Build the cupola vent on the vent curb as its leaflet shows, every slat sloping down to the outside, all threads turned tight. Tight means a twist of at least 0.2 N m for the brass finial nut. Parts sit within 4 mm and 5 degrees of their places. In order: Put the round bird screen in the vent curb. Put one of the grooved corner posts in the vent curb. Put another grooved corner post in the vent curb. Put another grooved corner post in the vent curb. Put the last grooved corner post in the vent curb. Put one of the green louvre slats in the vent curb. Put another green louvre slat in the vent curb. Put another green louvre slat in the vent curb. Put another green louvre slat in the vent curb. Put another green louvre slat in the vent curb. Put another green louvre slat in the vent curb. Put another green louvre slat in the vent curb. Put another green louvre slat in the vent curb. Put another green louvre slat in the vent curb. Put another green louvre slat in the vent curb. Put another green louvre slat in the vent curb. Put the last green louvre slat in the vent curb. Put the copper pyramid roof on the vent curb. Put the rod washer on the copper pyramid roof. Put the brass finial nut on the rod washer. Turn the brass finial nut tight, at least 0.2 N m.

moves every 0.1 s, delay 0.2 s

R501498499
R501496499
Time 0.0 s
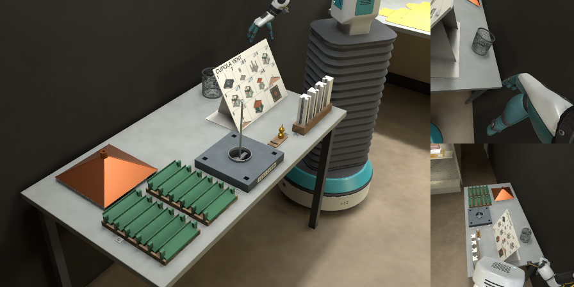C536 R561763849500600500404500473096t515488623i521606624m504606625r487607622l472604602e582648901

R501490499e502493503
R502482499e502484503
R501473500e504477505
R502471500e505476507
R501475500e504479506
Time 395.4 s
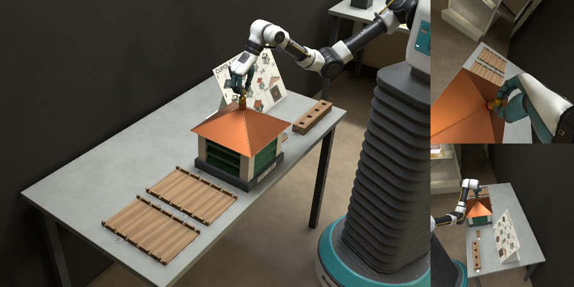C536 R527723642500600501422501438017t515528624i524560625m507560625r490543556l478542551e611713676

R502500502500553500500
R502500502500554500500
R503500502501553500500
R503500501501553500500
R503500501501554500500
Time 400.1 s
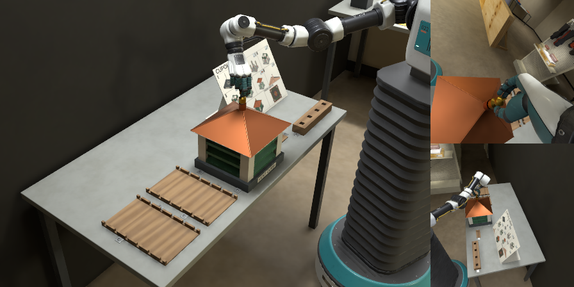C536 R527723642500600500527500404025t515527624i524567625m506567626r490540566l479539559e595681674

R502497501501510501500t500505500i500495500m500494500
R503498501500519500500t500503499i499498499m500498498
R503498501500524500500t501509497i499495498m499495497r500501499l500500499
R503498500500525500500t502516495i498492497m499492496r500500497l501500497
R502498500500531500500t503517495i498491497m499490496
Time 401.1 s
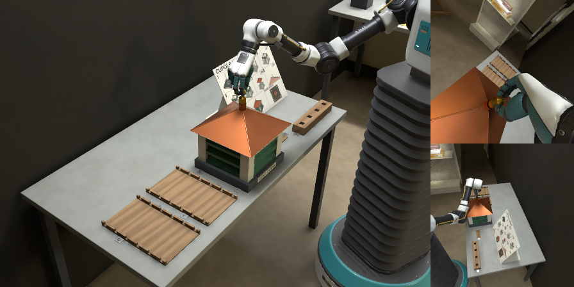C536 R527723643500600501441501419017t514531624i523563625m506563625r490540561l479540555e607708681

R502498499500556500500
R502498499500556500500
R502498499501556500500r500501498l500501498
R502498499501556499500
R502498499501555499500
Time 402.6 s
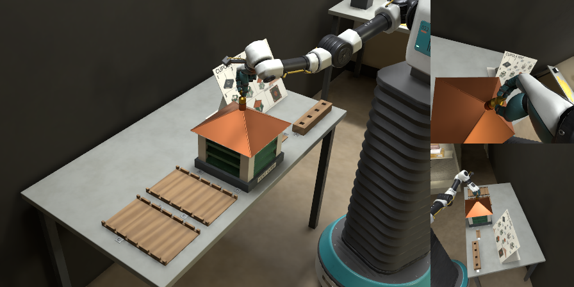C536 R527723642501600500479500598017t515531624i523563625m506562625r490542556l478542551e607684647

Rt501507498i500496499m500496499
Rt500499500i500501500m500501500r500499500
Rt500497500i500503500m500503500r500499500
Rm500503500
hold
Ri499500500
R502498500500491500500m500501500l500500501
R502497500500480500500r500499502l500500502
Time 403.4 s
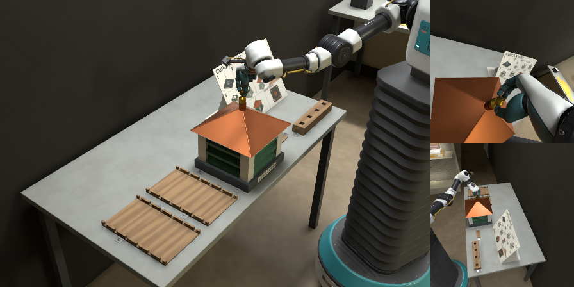C536 R527723642501600500479500598023t515528624i524566625m506566626r490542556l478542551e607684647

R503498500500472500500i501500500r500498503l500499503
R503498500500469501500i501500500l500500503
R503499500500461500500r500498503l501498504
R502499500500452500500r500500502
R501498500500448500500r500500502l501499503
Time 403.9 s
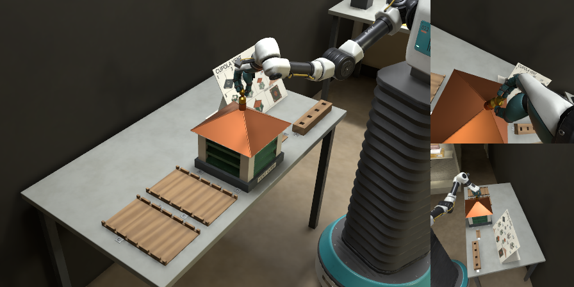C536 R528723642501600500434501575024t515528624i524566625m506566626r490540559l478541554e614703651

R501498501500445501500r500500502
R502498501500445501500r500500502
R502498500500445501500l500500501
R501498499500444500500r500501501
R501498500500444500500r500501501
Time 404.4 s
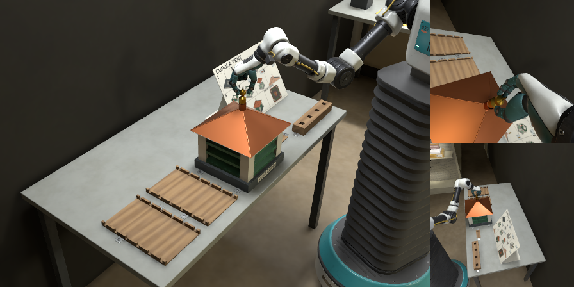C536 R527723643500600501401500489024t515528624i524566625m506566626r490539563l478540557e617715666

R501498500500445500500r500501501
R501497500499445499500
R501497500499444499500
R501497500499446499500r500500501l501499501
R502497500499456499500r500500502
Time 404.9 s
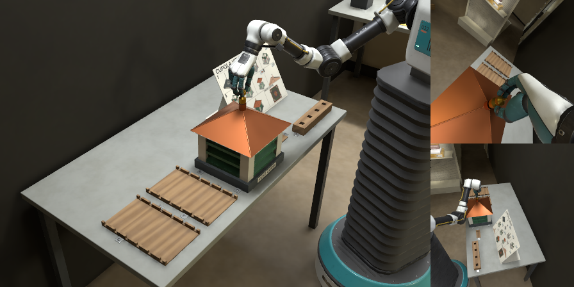C536 R527723643499600501456501410024t515528624i524566625m506566626r490540564l478540558e606707681

R502497499499467500500
R502498500500473500500l500500501
R502498500500474500500
R502497500500481500500
R502497499500490500500
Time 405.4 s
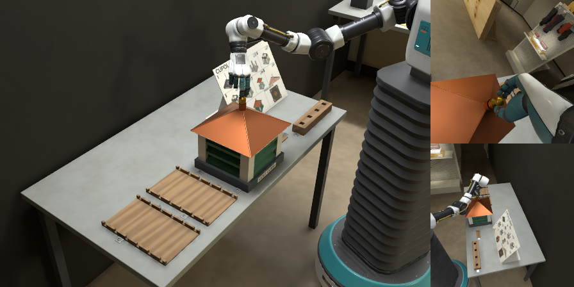C536 R527724643500600500517500401024t515528624i524566625m506566626r490540566l479539559e597688676

R502498500i500501500
hold
hold
R503498500t500505500i500495500m500494500
R503498500500502500500i500495500
R503498500500511500500i500495500m500494500
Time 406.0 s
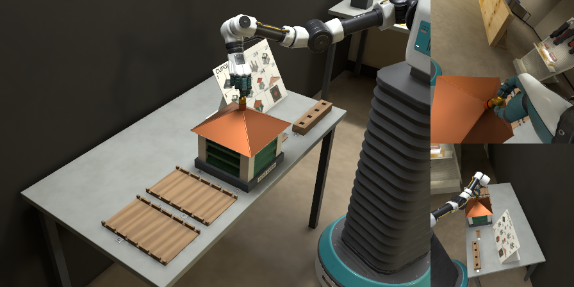C536 R527723643500600500525500403024t515528624i524567625m506566626r490540566l479539559e596683674

R502498501500520500500t501503499i499499500m500498499
R503499501500524500500t502510497i499496498m500495497r500500498l500500498
R503499500500525500500t503516495i498493498m500492496r500500497l501500497
R503499500500533500500t503517494i499491497m500490495
R503498500500544500500t503517495r500500497l501501497
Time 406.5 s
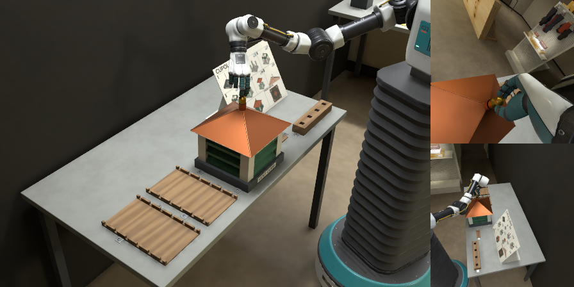C536 R527723643500600500503500400019t514530624i524564626m506564626r490540565l479539559e599694679

R503498500500552500500m499490496r500500497
R503498499500556500500l500500498
R503498499500556500500r500500497l500500498
R502498499500555500500
R502498499501556500500t503515495i498491497r500501497l500501498
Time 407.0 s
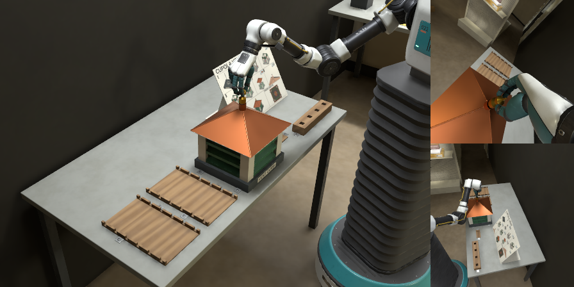C536 R527723643501600500424500435017t514532624i524563625m506564626r490540561l479540555e612714677

R502498499501556500500
R502498499501556500500
R502498500501556500500r500501498l500501498
R502498500502555499500
R502498499501554499500
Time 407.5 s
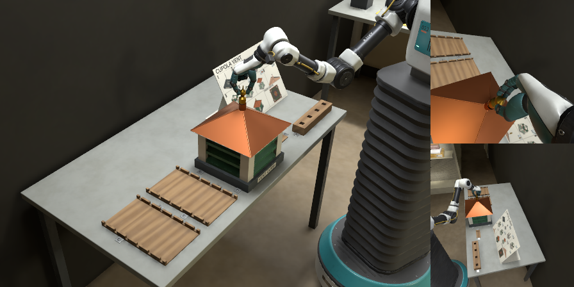C536 R527724642500600498404501528017t515531624i524563625m506563625r490541558l479541552e617712658

R502498499501549500500t501516495m500492497r499502499
R502498500501539500500
R502498500500532500500
R502498500500530500500
R502498500500520500500
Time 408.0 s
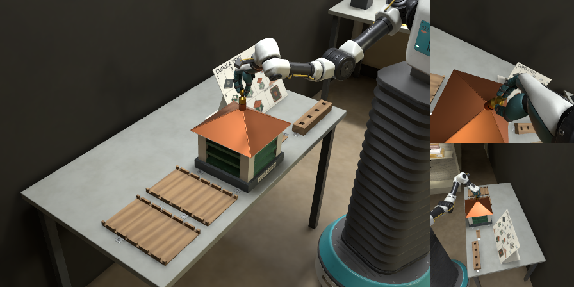C536 R527724642500600500452500588017t516531624i524563625m506562625r490543556l478541551e612697649

R502498500500509500500
hold
hold
Rt501514496i499493498m500493497
Rt500506498i499497499m500497499
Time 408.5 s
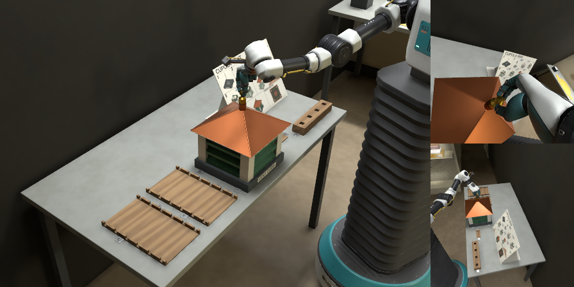C536 R527724642500600500480500598017t515531624i524563625m506562625r490543556l478541551e607684647

Rt500499500i500501500m500501500
Rt500497500i500503500m500503500
Ri500503500
hold
R502498500500499500500i499500500
R502498500500490500500i500499500
R502498500500479501500m500501500r500499502l500499502
R503499500500472501500
R503498500500468500500l501499503
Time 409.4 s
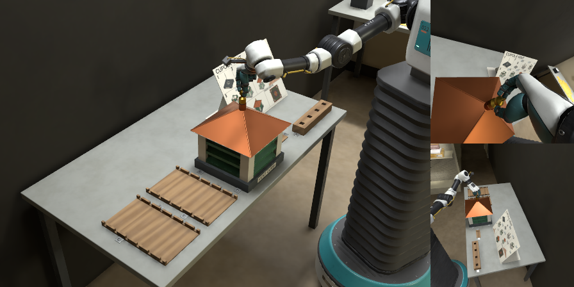C536 R527723642501600500471501596023t515528624i524566625m506565626r490543556l478541551e609691648

R502498500500460500500i500501500r500500502l501499504
R502498500500452500500
R502499500501447501500r500500502l500499503
R502498500500445501500r500500502
R502498500500444500500
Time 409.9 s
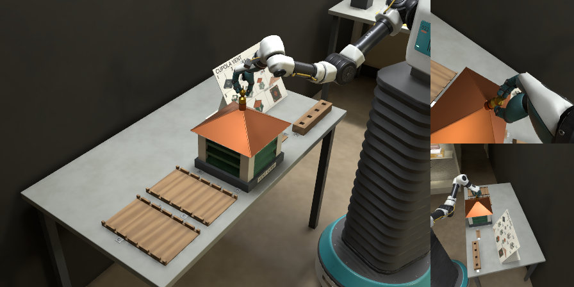C536 R528724642501600499416501554024t515528624i524567625m506566626r490542559l478540555e617710656

R501497500500444500500r500500502
R501498500500444500500i500499500r500499501
R501498500500444500500r500499501
R501498500499445500500
R501498500499445499500r500499501
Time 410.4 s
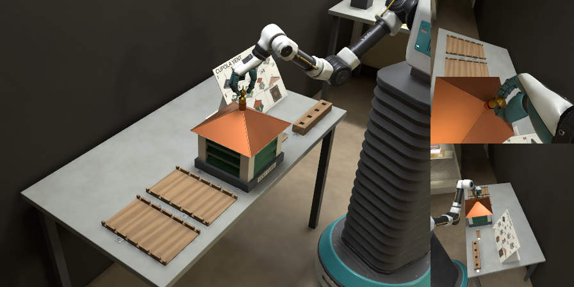C536 R528724643500600501405501468024t515528624i524567625m506566626r490542562l478539557e615716671

R501498500499444499500
R501497500499446499500
R502497500499456500500
R502497500499467500500r500500502l501500501
R502498500500473500500l501500502
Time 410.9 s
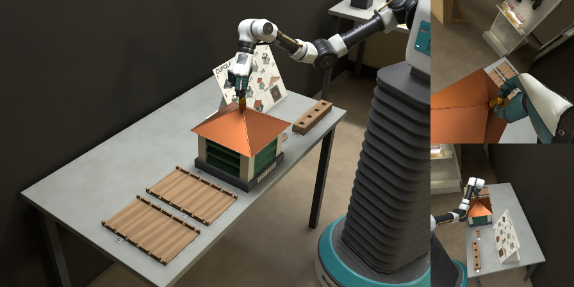C536 R527724643500600501474501403024t515528624i524566625m506566626r490541563l478539557e603703681

R502497500500475500500r500500502
R502497499500482500500r500500502l500500502
R502497499500491500500
R503498500
hold
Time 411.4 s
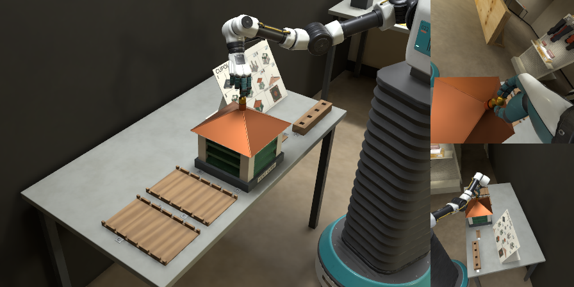C536 R527724643500600500523500403024t515528624i524566625m506566626r490540565l479539559e596685675

hold
R502498500t500504500i500495500m500494500
R501498500
Rt500504500i500495500m500497500
Rt500503499i499499499m500498498
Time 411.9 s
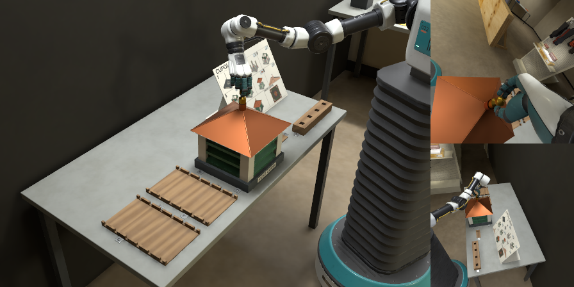C536 R527724643500600500525500403023t515528624i524565625m506566626r490540566l478539560e596684675

Rt500510497i499496498m500495497r500500498l501500498
Rt501515495i498494497m499492496r500500497
R502498500500502500500t501511497i499494499m500493498l501501497
R502498500500511500500i499494499r500500497l501501497
R502498500500520500500t501512497i499493499m500493498r500500497
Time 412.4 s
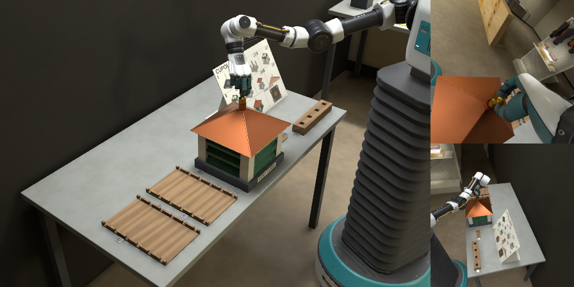C536 R527724643500600500524500403018t515531624i524563625m506564625r490540564l479539557e596683675

R502498500500524500500t500511497i499493498l500500498
R502498500500525500500t500513497m499492497r500500497l500500498
R502498500500533500500t501515495i498492497m499491496l500500498
R502498500500544500500r500501497l500501498
R502498500500552500500t501513496i498493498m500492497r500501497l500501498
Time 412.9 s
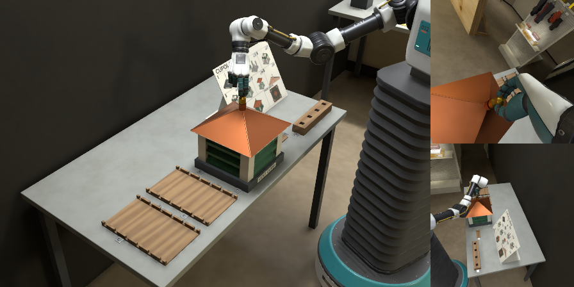C536 R527724643500600500481500402017t515531624i524563625m506563626r490540560l479540554e602701681

R502498500500555500500t501514496i499492498m500492497l500501498
R502498499500556500500t501515495i499491497r500501498
R502498499501556500500l500501499
R502498500501556500500r500501499
R502498500501556500500
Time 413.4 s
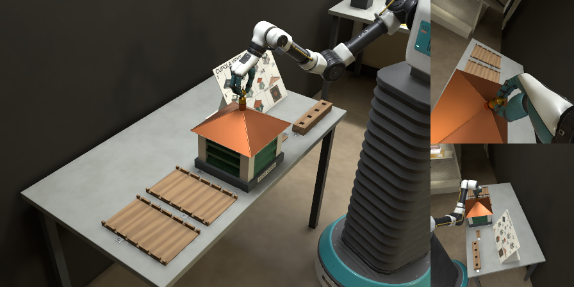C536 R527724642501600499408500460017t515531624i524563625m506563626r490542556l478541551e614715673

R502498500501556500500
R502498500501556500500
R502498500501555500500
R502498500501554500500
R502498500501548500500
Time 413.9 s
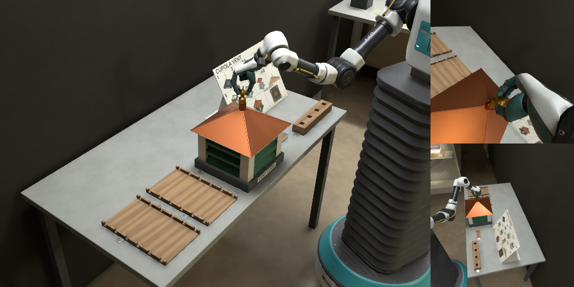C536 R527724642500600499412501547017t515531624i524563625m506563625r490542556l478542551e617712658

R502498501501539500500
R502498501500533500500
R502498500500529500500
R502498500500521500500
Rt501515495i498493498r499501500
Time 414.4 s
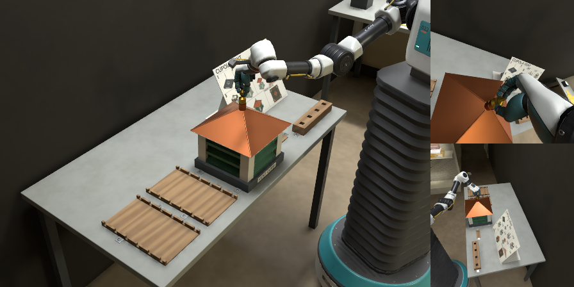C536 R527724642500600500472500596017t515531624i524562625m506563625r490542556l478542551e608689648

R503498501t500510497i498495499m500495498
Rt500512497i499494499m500494498
Rt501514496i499493498
Rt500510497i499495498m500496498
Rt500502500i499499500m500499500
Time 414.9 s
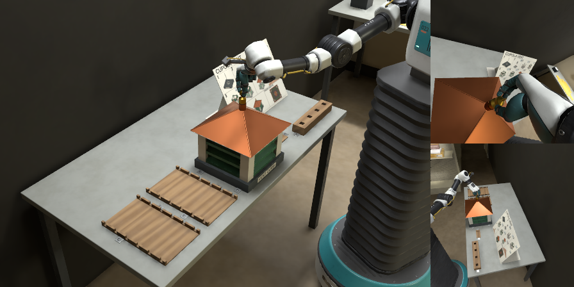C536 R527724642500600500479500598018t515530624i524562625m506562625r490543556l478542551e607685647

Rt500499500i500502500m500502500
Rt500498500i500503500m500503500
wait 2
R501498499500497500500
R501498499500486500500
R502498500500476500500
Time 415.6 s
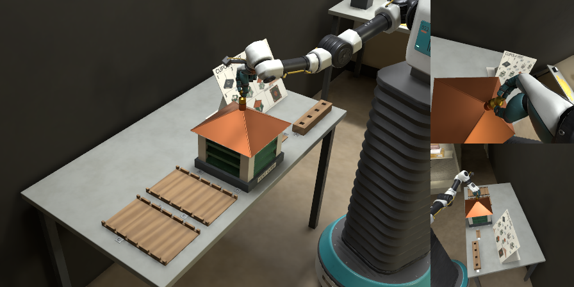C536 R527724642500600500479500598023t515527624i524565625m506566625r490543556l478542551e607685647

R503499500500472500500m500501500r500499502l500499501
R502498500500466501500r500498503l501498503
R502498500500458500500
R502499501500450500500r501498503l501498503
R502498501500446500500r501498503l500499504
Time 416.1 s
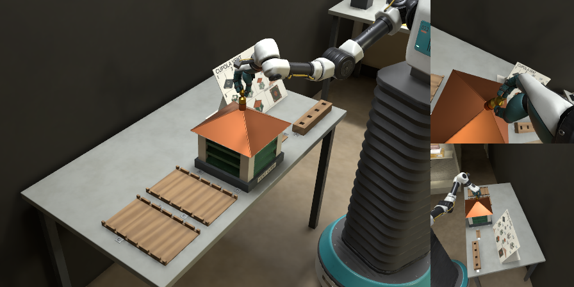C536 R527724642500600500436500577024t515528624i524566625m506566625r490541558l478540553e615704652

R502498501500444501500
R501498500500444501500r500500502
R501498499500445500500
R501498499500445500500r499500501l501500501
R501497500500444500500r500500501
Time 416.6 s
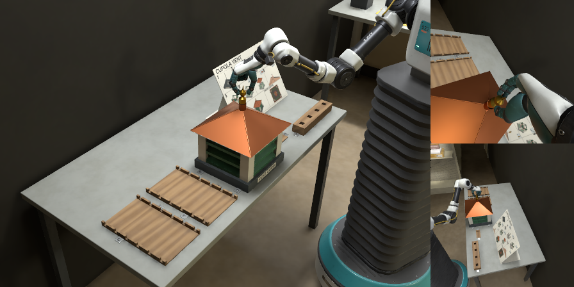C536 R527724643500600500400500491024t515528624i524566625m506567625r491539562l478539557e616716668

R502498500499444499500
R501498500499444499500r500501501
R501498500499444499500
R501497500499448499500
R502497500499461499500r500500501
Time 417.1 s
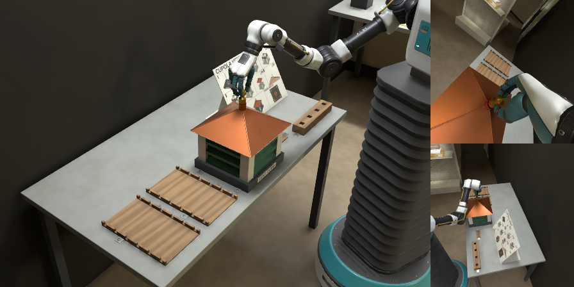C536 R527724643500600501454501411024t515528624i524566625m506567625r490540563l479539558e605706681

R502497500499471500500
R502497500500475500500r500500501l500500501
R501497500500477500500
R502498500500483500500
R503498500
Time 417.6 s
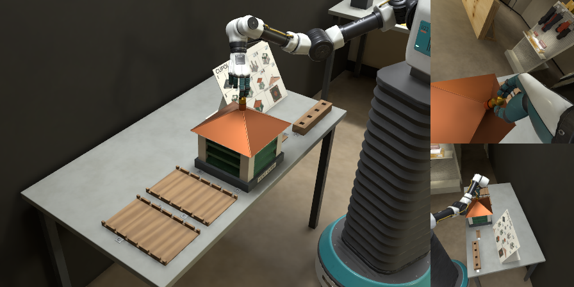C536 R527724643500600500514500401024t515528624i524566625m506567625r490540565l479539558e597686676

R503498500
hold
hold
Rt500504500i500496500m500495500r500500501l500500501
R502498499500501501500
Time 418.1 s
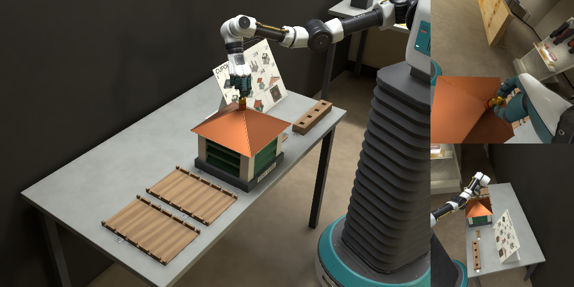C536 R527724643500600500525500403024t515528624i524566625m506567625r490540565l479539559e596683675

R502498499500509501500t500504500i500498500m500495500
R503498500500519500500t500502499m500499499
R503498501500524500500t500509497i499496498m500497498r500500499l500500498
R503498500500525500500t502515496i498493498m500493497r500500497l501500497
R502498499500531500500t502516495i498492497m499491496
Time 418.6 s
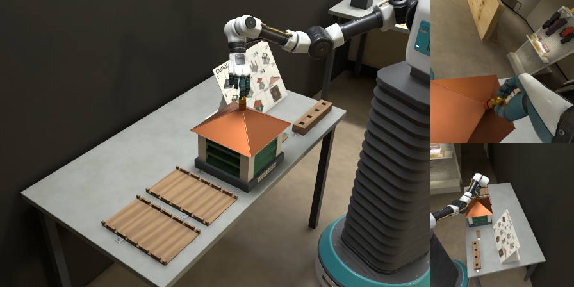C536 R527724643500600500508500400020t515529624i524564625m506564626r490540566l478539560e598690677

R502498499500543500500r500500497l501501497
R503498499500552500500i499491498r500500497
R503498499500555500500l501501498
R502498499500555500500t503515496r500500497l500500498
R502498499500556500500
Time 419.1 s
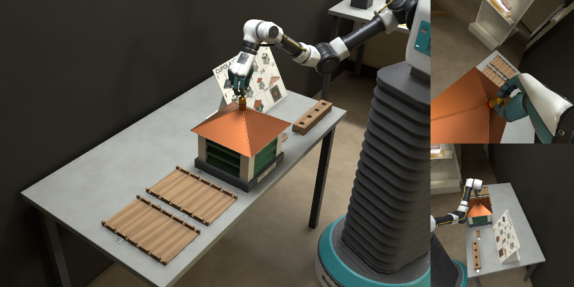C536 R527724643500600501440501420017t514531624i524563625m506563625r490540561l479540555e607709681

R502498499500556500500r500501497l500500498
R502498499501556500500
R502498499501556500500
R501498499501555499500i498491497r499501498l500501498
R501498499501555499500
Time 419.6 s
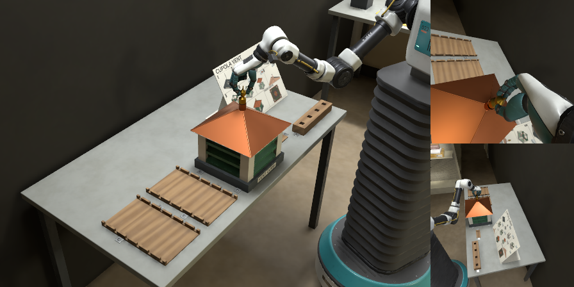C536 R528724642500600499400500507017t515532624i524563626m505563625r491541558l479540553e617715665

R501499499501554499500
R502498500501549500500
R502498500501541500500t503516495m501493498r500502499l500501500
R502498500501533500500
R502498500500530500500
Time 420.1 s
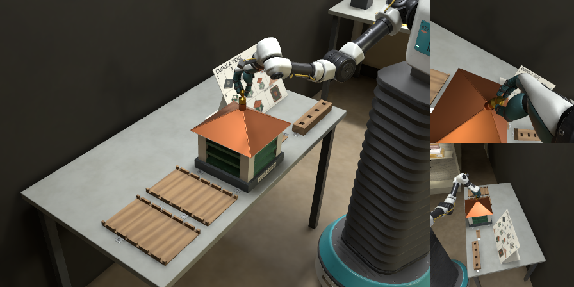C536 R527724642500600500451501587017t515531624i524563625m506562625r490542556l478541551e612697650

R502498500500521500500
R502498500500510500500
hold
hold
Rt502514495i499493497m499493497
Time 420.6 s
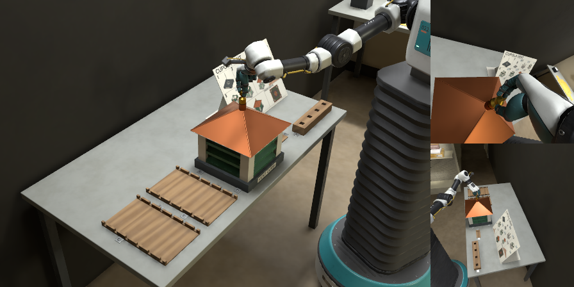C536 R527724642501600500479500598017t515531624i524563625m507563625r490543556l478542551e607684647

Rt501507498i499497499m500497499
Rt500499500i500501500m500501500
Rt500497500i500503500m501503500
Ri500503500m500503500
hold
Rm500501500
R502498500500491500500
R502498500500479500500
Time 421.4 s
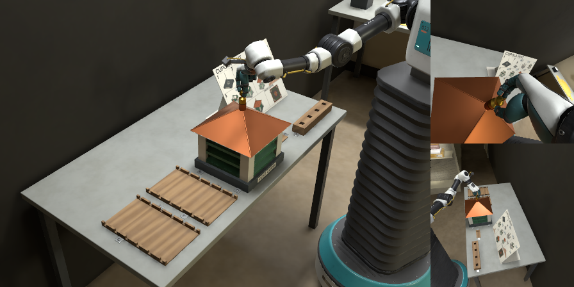C536 R527724642501600500479500598024t515528624i524566625m506566625r490543556l478542551e607684647

R503499500500472500500
R502498500500469501500r500499502l500499501
R502498500500462501500r500498504l501498503
R502499500500453500500r500496505l501498506
R502499500500447500500r500498506l500500504
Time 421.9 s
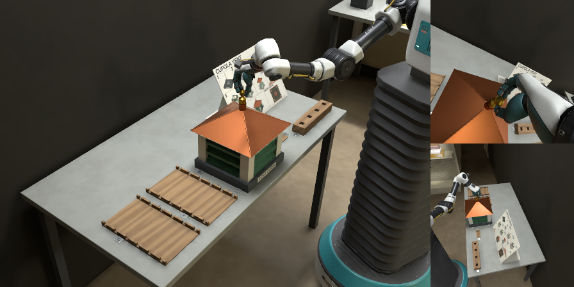C536 R527724642500600500441501581024t515528624i524566625m507566625r490543556l478541552e612699650

R501498500500445500500l500499503
R501497501500444501500l500500502
R501497500500444501500r500500502
R502498500500444500500r500500502l500500502
R502498500500444500500r500500502
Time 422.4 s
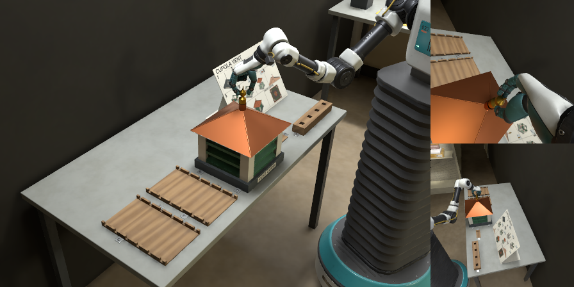C536 R527724643500600500401500488024t515528624i524567625m507566625r490540563l478540558e617716667

R501498500500444500500r500500502
R501498500499444499500l501500501
R501498500499444499500
R501497500499446499500
R501497499499456500500
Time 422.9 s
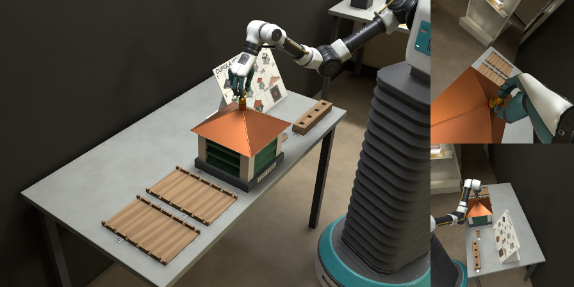C536 R527724643500600501456501410024t515528624i524567625m507566625r490540566l479539559e606707681

R502497499499467500500
R502498500500474500500
R502497500500476500500
R502497500500480500500
R503498500500489500500
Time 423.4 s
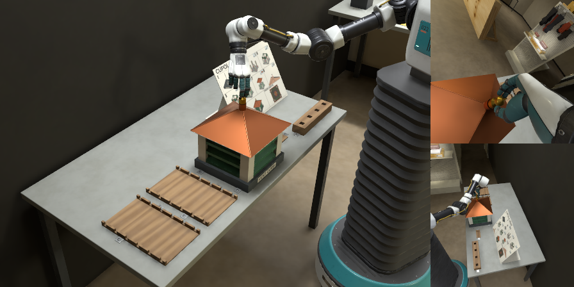C536 R527724643499600500516500401024t515528624i524567625m507566625r490540566l479540560e597689676

R503498500
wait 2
Rt500504500i500496500m500495500
R502498500500501500500
R502498500500509499500i500496500m500495500
R502498500501518500500t500499500m500500499
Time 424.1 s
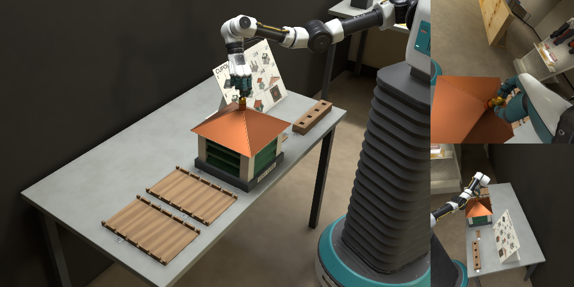C536 R527724643500600500525500403021t515529624i524565625m507565626r490540566l479540560e596683675

R502498500501522500500t501506498i499498499m499496498r500500499
R503498500500523500500t502513496i498495498m499493497r500500497l500500497
R502498500499527500500t502514496i498495498m499492497
R502498500500539500500t501511498i499495499m500493498r500500497
R502498500500549500500r500500497l501501498
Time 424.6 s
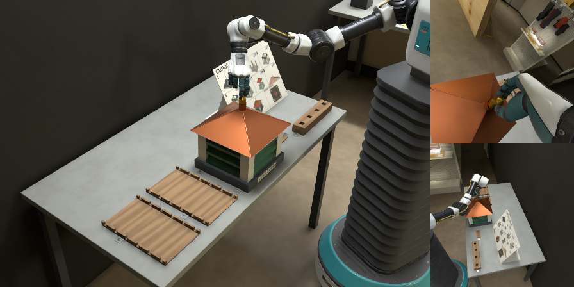C536 R527724643500600501492501400018t515530624i524563625m506563625r490540564l479540558e601699680

R503498499500555501500t501511497i499494498r500500497l501501498
R502499499500555500500t501512496i499493498m500492497r500500497l501501498
R502499499500556500500t501514495i499492497m499491496r500500497l500500498
R502499499500556500500t502515495m499490496l500500498
R502498499501556500500r500501497l500500498
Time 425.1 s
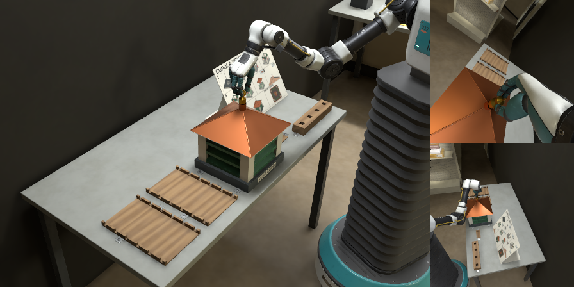C536 R527724643501600500418500443017t515531624i524563625m507563626r490540560l479541555e613715675

R502498500501556500500l500501498
R502498500501556500500
R502498499501556499500
R502498499501555499500t500515496i498492498m500492497r499501499l500501499
R502498500501551500500
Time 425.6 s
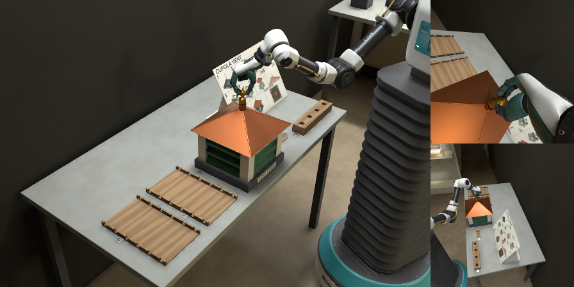C536 R527724642500600499404500529017t516531624i524563625m506563625r490541557l479541552e618713659

R502498500501543501500
R502498500500535500500t500515495r500502499
R502499500499532500500
R502498500500525500500
hold
